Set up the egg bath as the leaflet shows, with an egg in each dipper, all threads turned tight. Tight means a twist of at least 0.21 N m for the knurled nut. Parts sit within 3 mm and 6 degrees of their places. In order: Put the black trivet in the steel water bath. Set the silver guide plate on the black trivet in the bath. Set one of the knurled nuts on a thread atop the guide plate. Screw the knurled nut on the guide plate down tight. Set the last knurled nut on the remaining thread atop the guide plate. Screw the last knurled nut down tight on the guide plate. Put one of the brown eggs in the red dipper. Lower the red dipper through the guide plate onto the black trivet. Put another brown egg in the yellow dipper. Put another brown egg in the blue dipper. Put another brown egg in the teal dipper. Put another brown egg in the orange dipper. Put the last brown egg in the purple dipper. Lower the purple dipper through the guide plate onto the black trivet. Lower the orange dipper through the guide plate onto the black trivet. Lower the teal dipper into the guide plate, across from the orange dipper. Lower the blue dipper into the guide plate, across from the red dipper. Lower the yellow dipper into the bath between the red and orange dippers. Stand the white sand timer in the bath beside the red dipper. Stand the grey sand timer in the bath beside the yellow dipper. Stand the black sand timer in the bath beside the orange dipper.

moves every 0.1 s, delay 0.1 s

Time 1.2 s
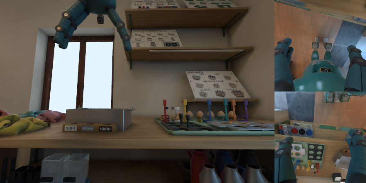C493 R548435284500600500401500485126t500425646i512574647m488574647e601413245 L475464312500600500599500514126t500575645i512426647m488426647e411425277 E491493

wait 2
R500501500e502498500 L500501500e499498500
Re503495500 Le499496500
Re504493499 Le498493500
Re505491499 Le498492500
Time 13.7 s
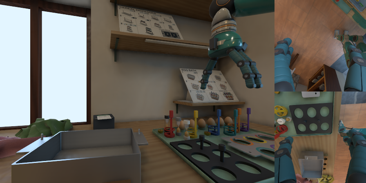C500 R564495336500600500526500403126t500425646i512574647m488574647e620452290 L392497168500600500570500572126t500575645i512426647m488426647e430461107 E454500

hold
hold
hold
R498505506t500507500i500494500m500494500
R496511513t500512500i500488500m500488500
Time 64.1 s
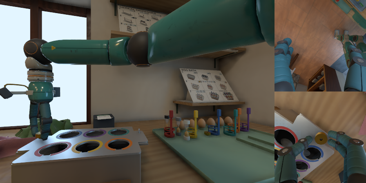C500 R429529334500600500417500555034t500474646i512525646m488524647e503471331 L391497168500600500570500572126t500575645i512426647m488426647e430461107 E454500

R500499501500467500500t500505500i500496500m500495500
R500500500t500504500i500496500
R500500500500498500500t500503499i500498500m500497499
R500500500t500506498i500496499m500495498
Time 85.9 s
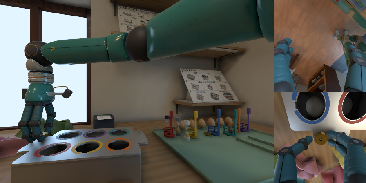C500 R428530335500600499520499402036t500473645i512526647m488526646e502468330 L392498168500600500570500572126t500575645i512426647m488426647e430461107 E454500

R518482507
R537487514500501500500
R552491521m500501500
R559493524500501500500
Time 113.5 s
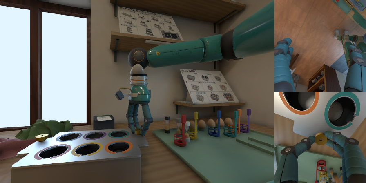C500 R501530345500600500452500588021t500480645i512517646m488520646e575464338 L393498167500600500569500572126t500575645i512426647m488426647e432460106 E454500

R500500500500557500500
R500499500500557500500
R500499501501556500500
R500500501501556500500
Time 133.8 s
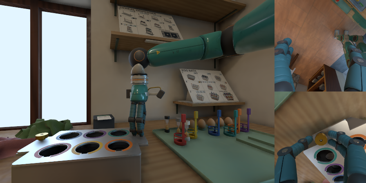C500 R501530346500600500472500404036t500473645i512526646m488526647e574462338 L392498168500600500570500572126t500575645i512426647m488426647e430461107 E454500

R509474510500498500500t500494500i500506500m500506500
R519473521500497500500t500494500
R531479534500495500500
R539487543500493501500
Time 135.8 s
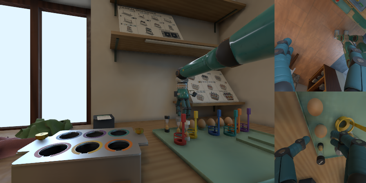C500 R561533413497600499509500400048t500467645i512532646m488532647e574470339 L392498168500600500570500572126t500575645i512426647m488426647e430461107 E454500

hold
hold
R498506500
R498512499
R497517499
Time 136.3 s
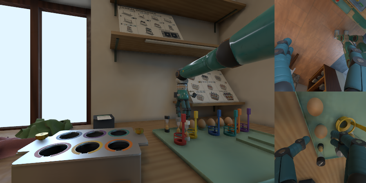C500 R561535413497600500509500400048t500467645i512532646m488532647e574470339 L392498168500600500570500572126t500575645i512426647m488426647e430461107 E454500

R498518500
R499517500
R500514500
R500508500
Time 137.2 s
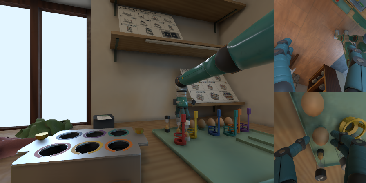C500 R560544413497600500509500400047t500467645i512532646m488532647e574474340 L392498168500600500570500572126t500575645i512426647m488426647e430461107 E454500

Rt500503500i500498500m500497500
Rt500504499i500496499m500496499
Rt500506498i500495498m500495498
hold
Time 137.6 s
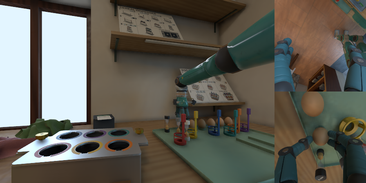C500 R560544412497600500509500400032t500475645i512524647m488524647e574474340 L392498168500600500570500572126t500575645i512426647m488426647e430461107 E454500

Rt500508498i500494499m500494499
Rm500494499
hold
hold
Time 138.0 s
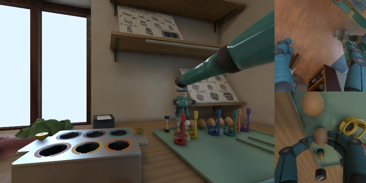C500 R560544412497600500509500400030t500476645i512524647m488523647e574474340 L392498168500600500570500572126t500575645i512426647m488426647e430461107 E454500

hold
R500490500
R500479499
R498465497500497501500
R496455492500492501500
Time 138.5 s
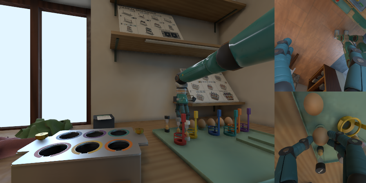C500 R560538412497600500510500400030t500476645i512524647m488523647e574472339 L392498168500600500570500572126t500575645i512426647m488426647e430461107 E454500

R491454481500481500500
R486462469499470500500
R482476459499461501500
R479489454499456501500
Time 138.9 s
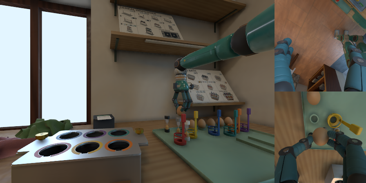C500 R556520402497600499542500409030t500476645i512524647m488523647e583462334 L392498168500600500570500572126t500575645i512426647m488426647e430461107 E454500

R478500452498453501500
R478507453498454501500
R482521461498462501500
R487533470498471501500
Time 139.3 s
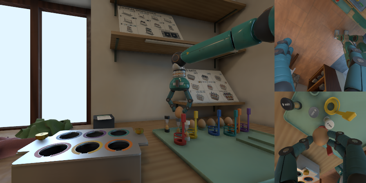C500 R547521382498600497589500454030t500476645i512524647m488523647e593455326 L392498168500600500570500572126t500575645i512426647m488426647e430461107 E454500

R492534483498483501500
R497525494
R499514498500499500500
hold
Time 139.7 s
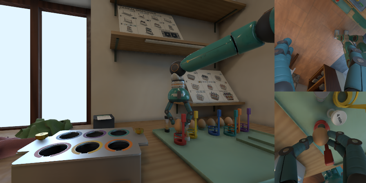C500 R544533376499600495597500474030t500476645i512524647m488523647e594456326 L392498168500600500570500572126t500575645i512426647m488426647e430461107 E454500

hold
hold
R502506501
R504511500
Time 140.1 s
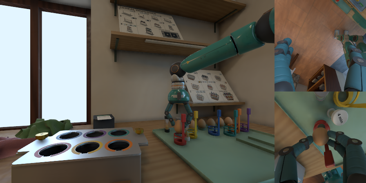C500 R544534376499600495597500474030t500476645i512524647m488523647e594456326 L392498168500600500570500572126t500575645i512426647m488426647e430461107 E454500

R503515500
R501515500
R501513500
R500509500
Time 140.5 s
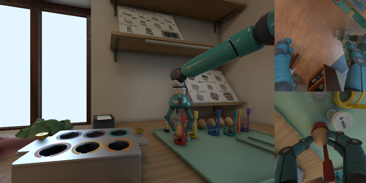C500 R545541376499600495597500474030t500476645i512524647m488523647e593457327 L392498168500600500570500572126t500575645i512426647m488426647e430461107 E454500

R500505500
hold
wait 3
R499500499
hold
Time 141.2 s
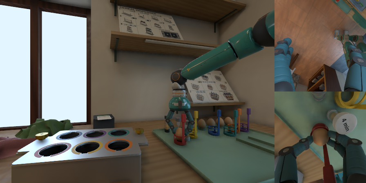C500 R545542376499600495597500474030t500476645i512524647m488523647e593458327 L392498168500600500570500572126t500575645i512426647m488426647e430461107 E454500

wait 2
Rt500503499i500497499m500497499
Rt500499500i500499500m500499500
Rt500498500i500502500m500502500
Rt500498500i500503500m500503500
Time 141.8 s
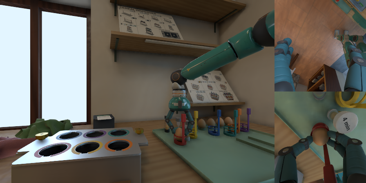C500 R545542376499600495597500474032t500474645i512524647m488523647e593458327 L392498168500600500570500572126t500575645i512426647m488426647e430461107 E454500

Rt500497500i500505500m500505500
Rt500497500m500505500
Rt500497500
hold
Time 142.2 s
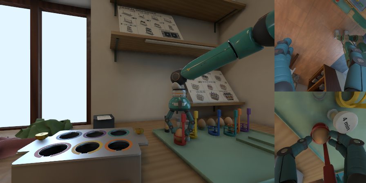C500 R545542376499600495597500474040t500471645i512528647m488528647e593458327 L392498168500600500570500572126t500575645i512426647m488426647e430461107 E454500

hold
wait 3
R500494500
R500489500
R500486500
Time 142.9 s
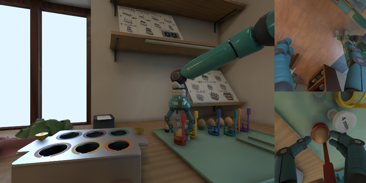C500 R545541376499600495597500474042t500470645i512529647m488529647e593457327 L392498168500600500570500572126t500575645i512426647m488426647e430461107 E454500

R500487500
R502488501
R504490501
R508494502
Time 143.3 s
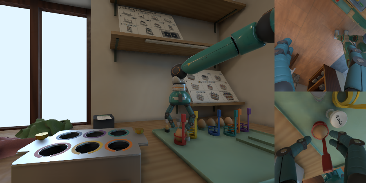C500 R545535376499600495597500474042t500470645i512529647m488529647e594456326 L392498168500600500570500572126t500575645i512426647m488426647e430461107 E454500

R512498503
R514500503
R513500503
R513500503
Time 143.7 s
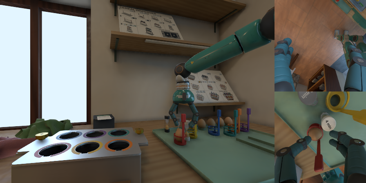C500 R550534377499600495597500474042t500470645i512529647m488529647e595454324 L392498168500600500570500572126t500575645i512426647m488426647e430461107 E454500

R513500503
R511502503
R509504502
R505506501
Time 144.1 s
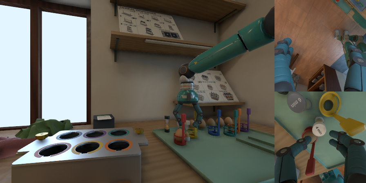C500 R555535378499600495597500474042t500470645i512529647m488529647e597453323 L392498168500600500570500572126t500575645i512426647m488426647e430461107 E454500

R502507500
R500509500
R500509500
R499506499
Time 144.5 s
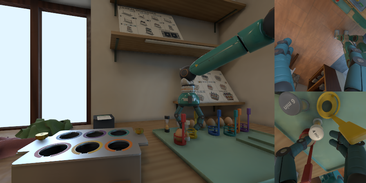C500 R556538379499600495597500474042t500470645i512529647m488529647e596454323 L392498168500600500570500572126t500575645i512426647m488426647e430461107 E454500

hold
R499499498
R498499498
R498499498
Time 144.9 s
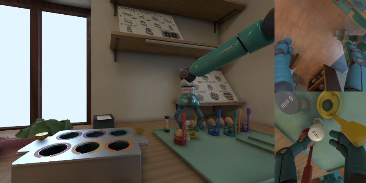C500 R556539378499600495597500474042t500470645i512529647m488529647e596454324 L392498168500600500570500572126t500575645i512426647m488426647e430461107 E454500

R498499498
hold
hold
hold
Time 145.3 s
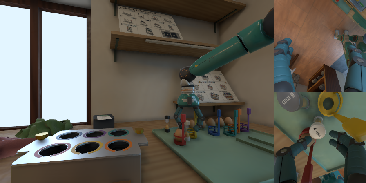C500 R555539377499600495597500474042t500470645i512529647m488529647e596454323 L392498168500600500570500572126t500575645i512426647m488426647e430461107 E454500

R501497501
R501494502
R501491502
R499491500
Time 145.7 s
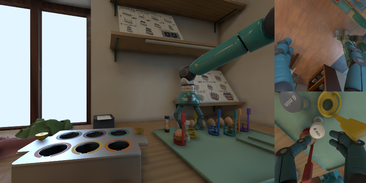C500 R555537378499600495597500474042t500470645i512529647m488529647e597454323 L392498168500600500570500572126t500575645i512426647m488426647e430461107 E454500

R494493499
R489497498
R487499498
R486500498
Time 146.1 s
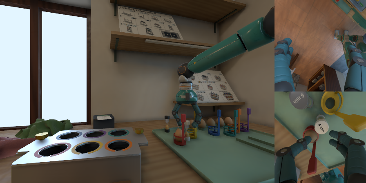C500 R552535377499600495597500474042t500470645i512529647m488529647e596453323 L392498168500600500570500572126t500575645i512426647m488426647e430461107 E454500

R486500497
R487501497
R488502498
R490505499
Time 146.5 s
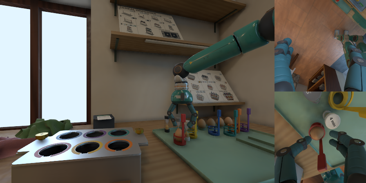C500 R547535376499600495597500474042t500470645i512529647m488529647e595455325 L392498168500600500570500572126t500575645i512426647m488426647e430461107 E454500

R494509499
R498512499
R500513500
R501512500
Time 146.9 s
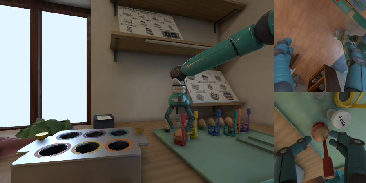C500 R545539376499600495597500474042t500470645i512529647m488529647e593457327 L392498168500600500570500572126t500575645i512426647m488426647e430461107 E454500

R501507500
hold
R500500500
hold
R500499500
R500492500
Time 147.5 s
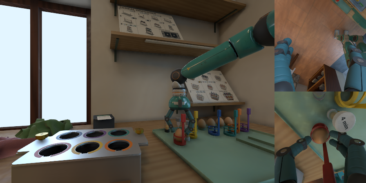C500 R545541376499600495597500474042t500470645i512529647m488529647e593457327 L392498168500600500570500572126t500575645i512426647m488426647e430461107 E454500

R500483501
R499474503
R499467505500501500500t500504500i500495500m500495500
R499458504500504500500t500505500m500494500
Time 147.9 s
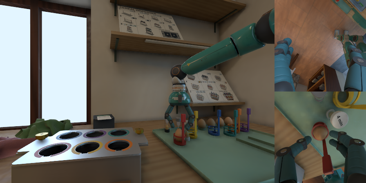C500 R545535376499600495597500474042t500470645i512529647m488529647e594456326 L392498168500600500570500572126t500575645i512426647m488426647e430461107 E454500

R500454501499509500500i500495500
R502463493498519498500t500505500i500494500m500494500
R504477485497529496500t500505500i500495500m500495500
R505490482497532495500t500501500i500499500m500499500
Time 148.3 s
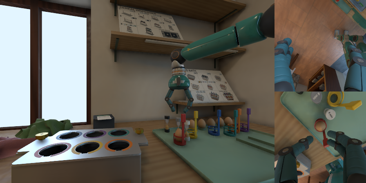C500 R545517376499600494592499460031t500475645i512524647m488523647e595453324 L392498168500600500570500572126t500575645i512426647m488426647e430461107 E454500

R504497485497528496500t500504499i500497499m500496499
R502500491498517498500t500502500i500498500m500498500
R501500497t500503499i500497499m500496499
Rt500505499i500495499m500495499
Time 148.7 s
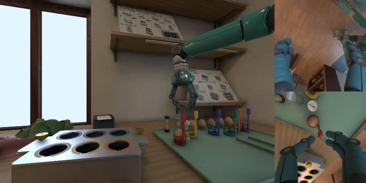C500 R547515370501600490570492429023t500479645i512520646m488519647e597450321 L392498168500600500570500572126t500575645i512426647m488426647e430461107 E454500

R500501500499500500500t500500501i500499500m500501500
Rt500499501i500501501
Ri500502501m500503501
R500501500
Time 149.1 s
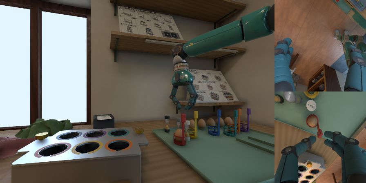C500 R547515370501599489569492428020t500481645i512518646m488518646e597451322 L392498168500600500570500572126t500575645i512426647m488426647e430461107 E454500

R500506499
R500511499500499500500
R500516499
R500518499t500504500i500496500m500495500
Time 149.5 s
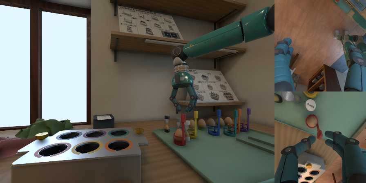C500 R547517370501599489569492428022t500480645i512519647m488519647e597451322 L392498168500600500570500572126t500575645i512426647m488426647e430461107 E454500

R500517500t500505500i500495500m500494500
R501513500t500505500i500495500m500494500
R501508500t500505500i500495500m500494500
Rt500505500i500495500m500494500
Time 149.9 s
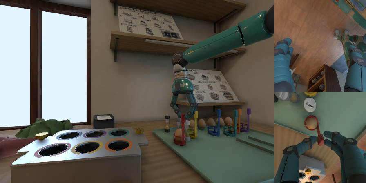C500 R547524369501599489570491429013t500484645i512515647m488515647e596452322 L392498168500600500570500572126t500575645i512426647m488426647e430461107 E454500

Rt500505500i500495500m500494500
Rt500505500i500494500m500494499
Rt500500499i500494500m500499499
Rt500502499i500499499m500497498
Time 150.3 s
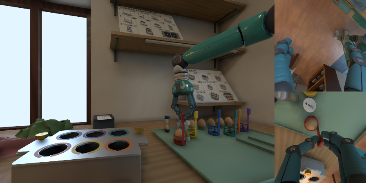C500 R547525369501599489570492429004t500489646i512509647m488511648e596452322 L392498168500600500570500572126t500575645i512426647m488426647e430461107 E454500

Rt500510496i500495497m500490496
Rt500518491i500489494m500484493
R500498500t500523487i500485492m500479490
R500490500t500521488i500488494
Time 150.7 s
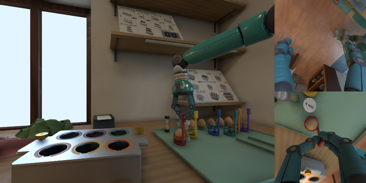C500 R547525369501599489570492429000t500491645i512503644m488510647e596452322 L392498168500600500570500572126t500575645i512426647m488426647e430461107 E454500

R499479500t500519490m500478490
R497464499i500493496
R493453497
R481448490
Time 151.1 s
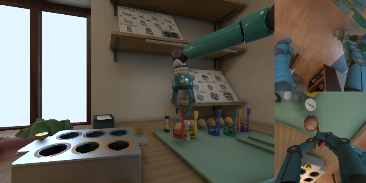C500 R546516369501599489570492429000t500493644i512499642m488510647e597451321 L392498168500600500570500572126t500575645i512426647m488426647e430461107 E454500

R467451482
R453465474
R445481470500499500500
R441492467e468511524
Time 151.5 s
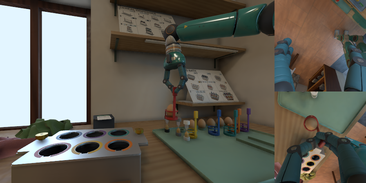C500 R533497362501599490570492429000t500493644i512499642m488510647e593452326 L392498168500600500570500572126t500575645i512426647m488426647e430461107 E454500

R440496466
R439497466
R440498466500499501500
R440497467
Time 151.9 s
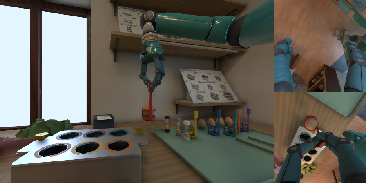C500 R508494347502599490570492430000t500493644i512499642m488510647e577457336 L392498168500600500570500572126t500575645i512426647m488426647e430461107 E454500

R440498466e445499512
R440498466e443492506
R441497466e443490501
R441498466500499501500m500477489e441489496
